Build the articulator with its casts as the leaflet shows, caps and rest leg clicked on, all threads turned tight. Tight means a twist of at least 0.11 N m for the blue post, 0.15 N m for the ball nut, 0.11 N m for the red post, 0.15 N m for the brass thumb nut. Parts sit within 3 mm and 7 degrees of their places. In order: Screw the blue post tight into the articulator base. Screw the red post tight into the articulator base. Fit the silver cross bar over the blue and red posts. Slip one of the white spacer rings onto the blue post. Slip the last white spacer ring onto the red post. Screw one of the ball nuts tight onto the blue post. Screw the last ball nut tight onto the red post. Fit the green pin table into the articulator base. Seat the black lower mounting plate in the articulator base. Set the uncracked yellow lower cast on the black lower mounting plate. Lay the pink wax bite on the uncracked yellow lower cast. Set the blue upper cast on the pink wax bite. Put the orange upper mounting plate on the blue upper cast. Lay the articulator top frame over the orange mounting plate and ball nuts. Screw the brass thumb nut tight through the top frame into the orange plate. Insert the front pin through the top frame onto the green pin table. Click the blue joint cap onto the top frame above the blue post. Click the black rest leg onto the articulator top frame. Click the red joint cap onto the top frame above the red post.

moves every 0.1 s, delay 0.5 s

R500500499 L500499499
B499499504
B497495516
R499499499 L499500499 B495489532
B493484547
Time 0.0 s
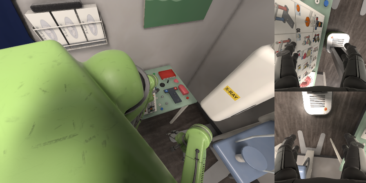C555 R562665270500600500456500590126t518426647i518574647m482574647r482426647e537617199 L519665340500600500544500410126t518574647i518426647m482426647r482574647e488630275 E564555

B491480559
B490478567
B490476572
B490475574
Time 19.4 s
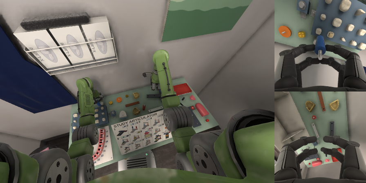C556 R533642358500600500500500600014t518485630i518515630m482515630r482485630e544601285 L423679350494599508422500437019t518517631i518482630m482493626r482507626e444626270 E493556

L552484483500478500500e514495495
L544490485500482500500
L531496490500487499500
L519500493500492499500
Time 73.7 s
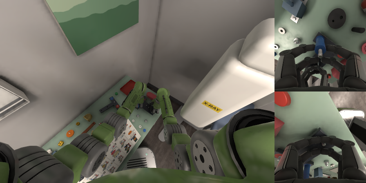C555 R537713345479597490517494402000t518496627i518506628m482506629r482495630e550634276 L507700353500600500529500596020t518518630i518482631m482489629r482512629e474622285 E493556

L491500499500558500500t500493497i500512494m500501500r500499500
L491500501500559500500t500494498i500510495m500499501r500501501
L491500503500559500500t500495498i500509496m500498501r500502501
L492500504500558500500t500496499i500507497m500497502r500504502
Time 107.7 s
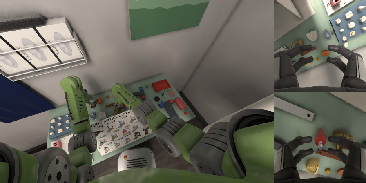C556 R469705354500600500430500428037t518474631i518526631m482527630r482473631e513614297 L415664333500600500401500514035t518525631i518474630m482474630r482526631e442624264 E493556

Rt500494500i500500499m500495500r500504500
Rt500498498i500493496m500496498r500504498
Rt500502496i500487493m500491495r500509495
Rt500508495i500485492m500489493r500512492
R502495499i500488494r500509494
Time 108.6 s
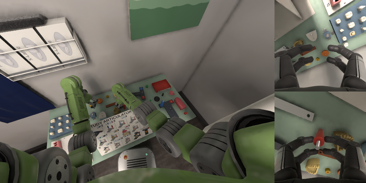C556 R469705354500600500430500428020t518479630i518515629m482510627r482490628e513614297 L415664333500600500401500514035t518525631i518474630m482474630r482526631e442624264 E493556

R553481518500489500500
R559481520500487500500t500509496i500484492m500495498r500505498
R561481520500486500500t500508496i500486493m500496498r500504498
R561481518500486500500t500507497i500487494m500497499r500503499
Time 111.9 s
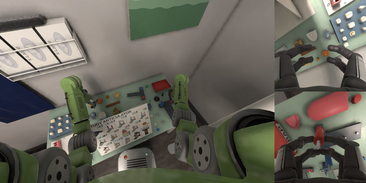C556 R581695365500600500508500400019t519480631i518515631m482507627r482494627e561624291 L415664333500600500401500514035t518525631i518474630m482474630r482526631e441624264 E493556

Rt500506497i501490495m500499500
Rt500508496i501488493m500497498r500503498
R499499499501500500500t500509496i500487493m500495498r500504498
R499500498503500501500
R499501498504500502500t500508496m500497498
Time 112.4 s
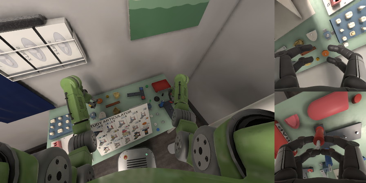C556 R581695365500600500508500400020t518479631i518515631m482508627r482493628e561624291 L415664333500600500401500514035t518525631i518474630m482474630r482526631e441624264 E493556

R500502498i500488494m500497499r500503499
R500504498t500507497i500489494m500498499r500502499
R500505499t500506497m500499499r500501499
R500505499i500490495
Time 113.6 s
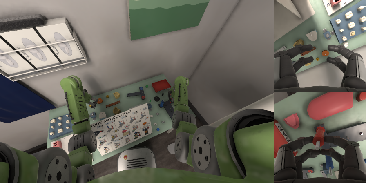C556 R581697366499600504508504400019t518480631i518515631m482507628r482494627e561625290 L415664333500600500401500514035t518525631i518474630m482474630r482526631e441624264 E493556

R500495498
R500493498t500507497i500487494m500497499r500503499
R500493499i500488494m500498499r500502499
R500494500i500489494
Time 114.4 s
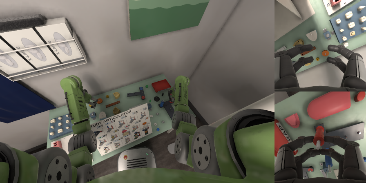C556 R580695365498600503508504400019t519480631i518515631m482506628r482494627e561625289 L415664333500600500401500514035t518525631i518474630m482474630r482526631e441624264 E493556

Rt500507497i500489494m500498499r500502499
Rm500497499
hold
hold
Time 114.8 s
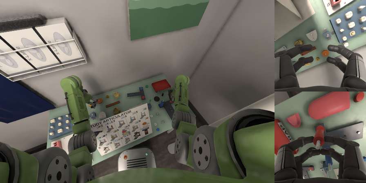C556 R580694365498600503508503400020t518480631i518515631m482507627r482494627e561625289 L415664333500600500401500514035t518525631i518474630m482474630r482526631e441624264 E493556

R500499498501500500500
R500499497502500499500
R500501497t500506497i500490495m500499500r500501500
R499503498501500499500
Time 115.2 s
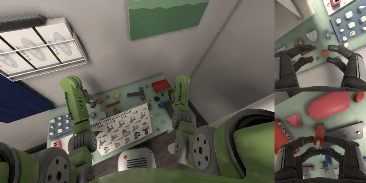C556 R580694365498600503508503400020t518480631i518515631m482507627r482494627e561625289 L415664333500600500401500514035t518525631i518474630m482474630r482526631e441624264 E493556

R500504499500500499500
R500505499i500491495m500500499r500500499
R500505500i500491496
R499505499
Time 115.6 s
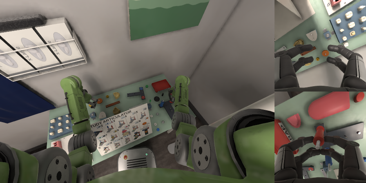C556 R581695365499600505508505400020t518480631i518515631m482507628r482494627e560626287 L415664333500600500401500514035t518525631i518474630m482474630r482526631e441624264 E493556

R499505498t500507497i500490495m500498500r500502500
R500504498t500509496i500487493m500496498r500504498
R500502499m500495498
Rt501508496m500497498
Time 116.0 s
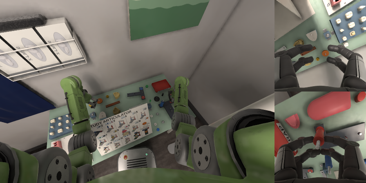C556 R581697365500600505508505400020t518480631i518515631m482507628r482493627e560626288 L415664333500600500401500514035t518525631i518474630m482474630r482526631e441624264 E493556

Ri500489494m500498499r500502499
Rt500507497i500490495
R500500499501503500500m500499500r500501500
R500499502501521500500i500491495
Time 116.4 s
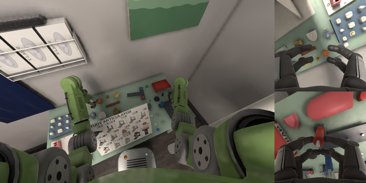C556 R581699365500600505508505400019t518479631i518515631m482507627r482494627e560626288 L415664333500600500401500514035t518525631i518474630m482474630r482526631e441624263 E493556

R500497505500543500500t500506497
R502497507500556500500i500492496m500500499r500500499
R503498508500559500500m500501500r500499500
R505498506500559500500t500505497i500493496
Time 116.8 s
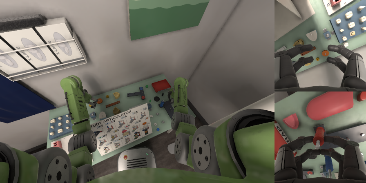C556 R581699365500600505507505400019t518479632i518515631m482507628r482494627e560626288 L415664333500600500401500514035t518525631i518474630m482474630r482526631e441624264 E493556

R507497505500559500500t500506497i500492496m500499500r500501500
R509498503501559500500t500508496i500490495m500497499r500503499
R509498502501559500500t500509495i500489494m500496498r500504498
R510498499500559500500t501508496m500497498r500503498
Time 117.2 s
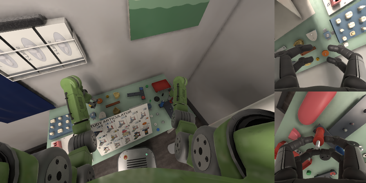C556 R581699368503600504440505420020t518479632i518515631m482508628r482493628e560624291 L415664333500600500401500514035t518525631i518474630m482474630r482526631e441624263 E493556

R510498497500559500500t501507496i499490495m500499499r500501499
R509498495500559500500t500506497i499491495
R508498494500558500500m500501500r500499500
R507498492500559500500i499491496
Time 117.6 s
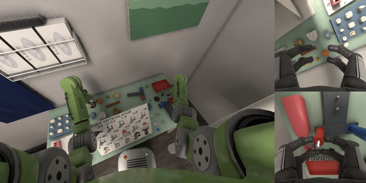C556 R584699370505600501400505493020t518479632i518515631m482507628r482494628e562619296 L415664332500600500401500514035t518525631i518474630m482474630r482526631e441624263 E493556

R505498490500559500500i499490495m500499500r500501500
R503498489500559500500t501508496i499488494m500497499r500503499
R502498489500558500500i499487493m500496498r500504498e503499496
R499498489500558500500i499488493m500497498
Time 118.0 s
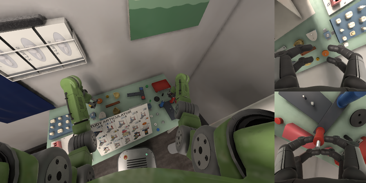C556 R588699369503600497429505570020t518480632i518515631m482507628r482493627e564615299 L415664332500600500401500514035t518525631i518474630m482474630r482526631e441624263 E493556

R497498489500558500500t500506496i499489494m500499499r500501499
R495498489500559501500t499505497i499490495r500500501
R493498490500559501500i499490495m500501500
R492499492500559500500
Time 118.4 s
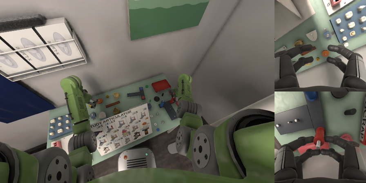C556 R590699366500600496506504600020t519480632i518516631m482507627r482494627e566614298 L415664332500600500401500514035t518525631i518474630m482474630r482526631e441624263 E493556

R491499493500559500500
R490498495501559500500i499491495r500500499
R490498497500558500500i499490495m500499500
R490498499500558500500i499490495r500501499e495499496
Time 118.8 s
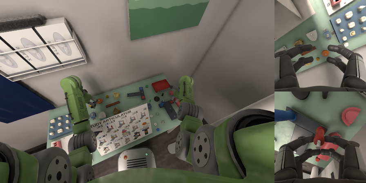C556 R588699362496600497579505562020t518480632i518516631m482507627r482493628e565613294 L415663332500600500401500514035t518525631i518474630m482474630r482526631e441624263 E493556

R490499502501558500500t500507496i499489494m500497499r500502499e494505495
R491498503501559500500i499489494e495504497
R492498504501556501500i499489494e496500501
R495498503500537500500i499489494
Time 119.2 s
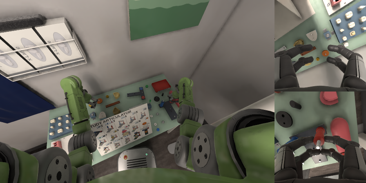C556 R585699361496600501598504481020t518480632i518516631m482508628r482493628e564611291 L415663333500600500401500514035t518525631i518474630m482474630r482526631e441624263 E493556

R497499501500515500500t501507497i499490495m500499500
hold
R499498499501500500500
Rt500505498i499492497m500499500r500501500
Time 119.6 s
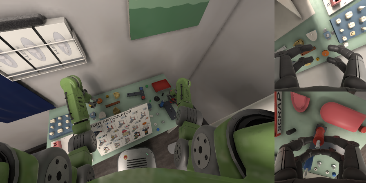C556 R581699363497600504552505415020t518480631i518515631m482507627r482493628e562612289 L415663333500600500401500514035t518525631i518474630m482474630r482526631e441624263 E493556

R499498498500498500500t500502499i500497499
R499499498500497500500t499500500i500501500m500501500r500499500
R499499498500496500500t500499500
R499499498500496500500t500498500i500502500m500502500r500498500
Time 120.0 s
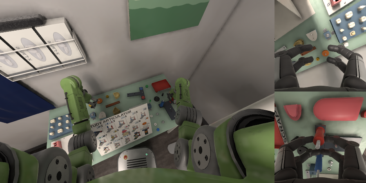C556 R581699363498600505540505409020t519480632i518515631m482507628r482493628e561612290 L415663333500600500401500514035t518525631i518474630m482474630r482526631e441624263 E493556

R500499498500495500500t500497499i500502499m500503500r500497500
R500499498500496500500t500495499i500505499m500507500r500493500
R500499499501496500500t500493499i500509500m500515502r500484502
R501499499501494499500t500496500i500508500m500515502r500485502
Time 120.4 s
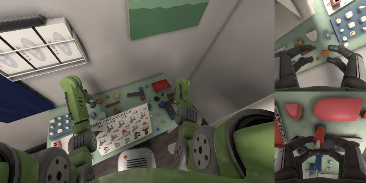C556 R581699363498600504543505410022t518478632i518517632m482508628r482493628e561612290 L415663333500600500401500514035t518525631i518474630m482474630r482526631e441624263 E493556

R503499497500477499500t500500499r500488502
R505499494499458499500m500506501
R507500494499448499500
R507500495499445499500
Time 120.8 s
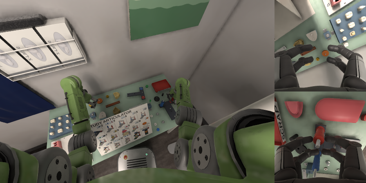C556 R581699363497600505549505413033t518473631i518522631m482515629r482485628e562612290 L415663333500600500401500514035t518525631i518474630m482474630r482526631e441624264 E493556

R508499498500445500500
R508499499500445500500
R508499501500445499500
R508499502500445498500
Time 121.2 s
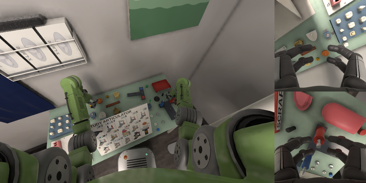C556 R583699361497600502585504447038t518473630i518527631m482526630r482474630e562613290 L415663333500600500401500514035t518525631i518474630m482474630r482526631e441624264 E493556

R507499503501445499500
R505499504501445499500
R504499505501445499500e502506505 Le500499501
R503499506501445500500
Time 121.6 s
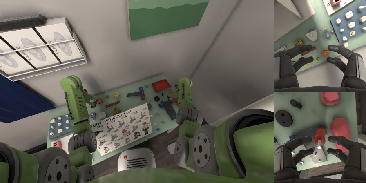C556 R586699361497600499597503524038t518473630i518527631m482526630r482474630e564614291 L415663333500600500401500514035t518525631i518474630m482474630r482526631e441624264 E493556

R502499507501445500500
R500499507501446500500
R498500507501446500500
R497499507501445500500
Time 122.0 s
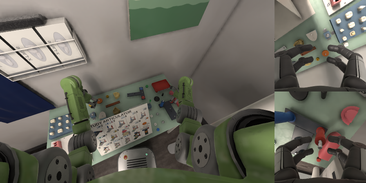C556 R589699363500600499551501586038t518473630i518527631m482526630r482474630e565616293 L415663333500600500401500514035t518525631i518474630m482474630r482526631e441624264 E493556

R496499506500445500500
R494499505500445500500
R493499504500445500500
R492499503501445500500
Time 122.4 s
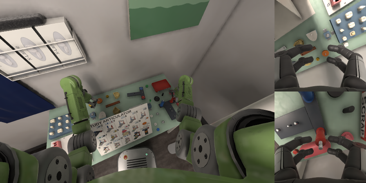C556 R589698367500600500474500597038t518473630i518527631m482526630r482474630e565617296 L415663333500600500401500514035t518525631i518474630m482474630r482526631e441623264 E493556

R492499501501445500500
R491499499500445499500
R492499497500445499500
R492499496500447500500
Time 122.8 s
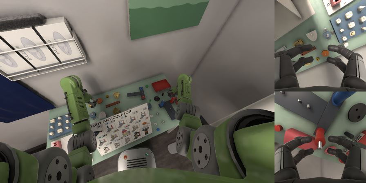C556 R587698369500600500413500549038t518473630i518527631m482526630r482474630e565617298 L415663333500600500401500514035t518525631i518474630m482474630r482526631e441623263 E493556

R495499497500465500500
R498499498500486500500
hold
hold
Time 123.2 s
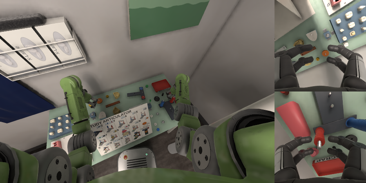C556 R584698370500600500404500471038t518473630i518527631m482526630r482474630e563619297 L415663333500600500401500514035t518525631i518474630m482474630r482526631e441623263 E493556

R500499499500501500500t500505500i500497499m500498500r500502500
R501499499500502500500t500510500i500492499m500492500r500508500
R501499499500503500500i500491500m500491500r500509500
R501499499500503500500t500501499i500497499m500497499r500503499
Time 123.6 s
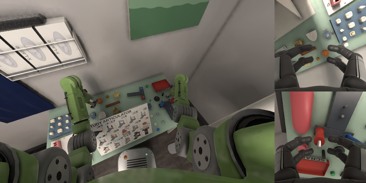C556 R583698369500600500418500443038t518473630i518527631m482526630r482474630e562620296 L415663333500600500401500514035t518525631i518474630m482474630r482526631e441623264 E493556

R500499499501503500500t500502498i500495497m500496497r500504497
Rt500504497i500494496m500494496r500506496
R500499499500502500500t500503499i500496498m500496498r500504498
R500499499500503500500t500504499i500496499m500497500r500503500
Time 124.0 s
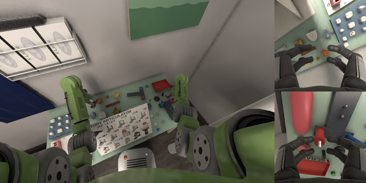C556 R583698369500600500416500445024t518481630i518521630m482520630r482479630e562620296 L415663333500600500401500514035t518525631i518474630m482474630r482526631e441623263 E493556

R500499499500503500500t500505499i500495499m500498500r500502500
R500499499500506500500i500494499m500498500r500502500
R503499500500523500500t500506498i500493498m500497500r500503500
R506499501500543500500
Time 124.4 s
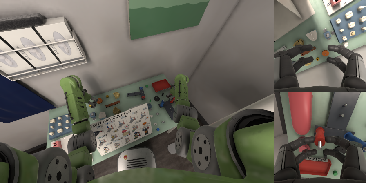C556 R583698369500600500415500448021t518481629i518518629m482515627r482485627e562620296 L415663333500600500401500514035t518525631i518474630m482474630r482526631e441623263 E493556

R508500500500553500500t500506498i500492497m500497500r500503500
R508500499500555500500t500507497i500491496m500497499r500503499
R508499497500555500500i500489495m500497498r500503498
R507500495500555500500t500508496i500488495m500496498r500504498e503499499
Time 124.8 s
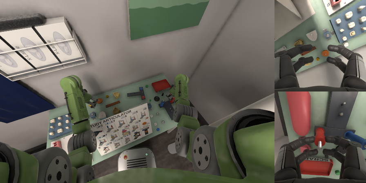C556 R584698370500600500407500462020t518482630i518518630m482513627r482487627e563619297 L415663333500600500401500514035t518525631i518474630m482474630r482526631e441623264 E493556

R507500494500555500500e502500497
R506500493500555500500
R504500492500555500500
R503500491500554500500
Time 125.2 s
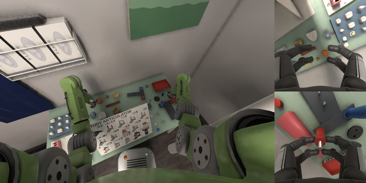C556 R587698370500600500408500538019t518483630i518518630m482510627r482490627e565617298 L415663333500600500401500514035t518525631i518474630m482474630r482526631e441623264 E493556

R502500490500554500500
R500500490500555500500
R499500490500555500500
R497500491500555500500
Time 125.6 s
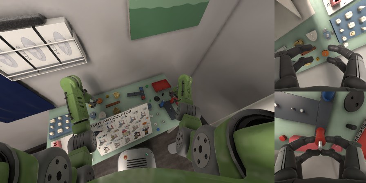C556 R589699367500600500463500593019t519483630i518518630m482507626r482493625e566617296 L415663333500600500401500514035t518525631i518474630m482474630r482526631e441623264 E493556

R496500491500555500500m500501500r500499500e497500494
R494500492500555500500e496501495
R493500493500555500500
R493500495500554500500
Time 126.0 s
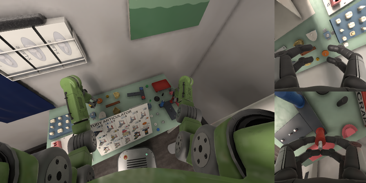C556 R589699364500600500539500592019t519483630i518518630m482507626r482493625e565616293 L415663333500600500401500514035t518525631i518474630m482474630r482526631e441623263 E493556

R492500496500554500500
R492500497500555500500
R492500499500555501500
R492500501500555501500
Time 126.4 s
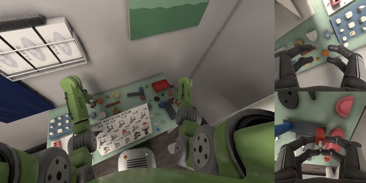C556 R587699362500600501593500536019t519483630i518518630m482508626r482492626e563616290 L415663333500600500401500514035t518525631i518474630m482474630r482526631e441623263 E493556

R493500502500555500500
R494500503500551500500
R496500501500533500500
hold
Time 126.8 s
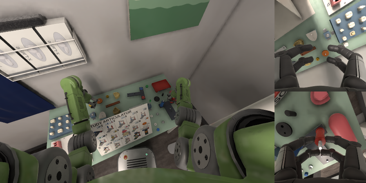C556 R584699362500600501591500459019t519483630i518518630m482508626r482492626e562614290 L415663333500600500401500514035t518525631i518474630m482474630r482526631e441623263 E493556

hold
hold
R500499498500500500500 L500497498
hold
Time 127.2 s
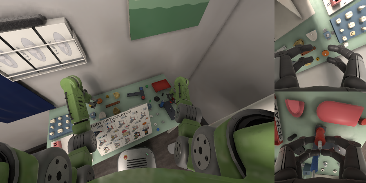C556 R581699364500600501546500411019t519482630i518518630m482508626r482492626e562611293 L415663333500600500401500514035t518525631i518474630m482474630r482526631e441623263 E493556

hold
L499499499
R499499498500499500500t500505498i500493497m500499500r500501500
R499500497500497500500t500501500i500499500m500499500r500501500
R499501496500488500500t500499500i500501500m500501500r500499500e500505498
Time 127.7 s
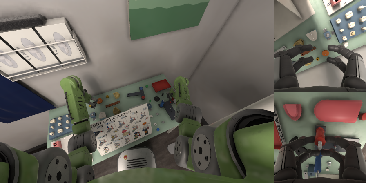C556 R582699364500600500543500410019t519482630i518517630m482508626r482492626e562611293 L415663332500600500401500514035t518525631i518474630m482474630r482526631e441623263 E493556

R501501494500468500500t500499500i500501500m500502500r500498500e500509495
R504500492500451500500t500498499i500502499m500503500r500497500
R507499494500445500500t500498499i500503500m500504500r500496500
R508499496500444500500t500495499i500506500m500509502r500491502
R508500497500444500500t500497500i500504500m500510503r500490503
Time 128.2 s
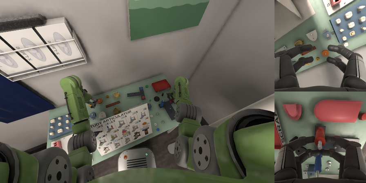C556 R582699364500600500546500411021t519481631i518518630m482508626r482492626e562611292 L415663333500600500401500514035t518525631i518474630m482474630r482526631e441623263 E493556

R508499499500444500500t500499501i500501501m500509504r500491504
R508499501500444500500m500506503
R508499502500444500500r500497502
R507499503500444500500m500502501r500498501
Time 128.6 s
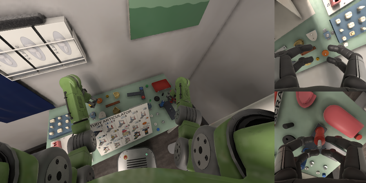C556 R584698362500600500592500460026t519479630i518521630m482511626r482489626e562614290 L415662333500600500401500514035t518525631i518474630m482474630r482526631e441623264 E493556

R506499505500444500500
R505499506500444500500
R503499507500444500500
R501499507501444500500
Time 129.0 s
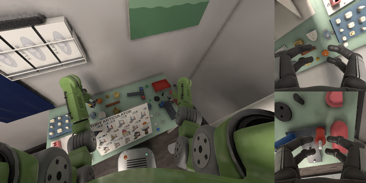C556 R587699362500600500592500539030t519477631i518523631m482521630r482479630e564615291 L415662333500600500401500514035t518525631i518474630m482474630r482526631e441623264 E493556

R499499507501444500500
R498499507500444500500
R496498507500444500500
R495498506500444500500
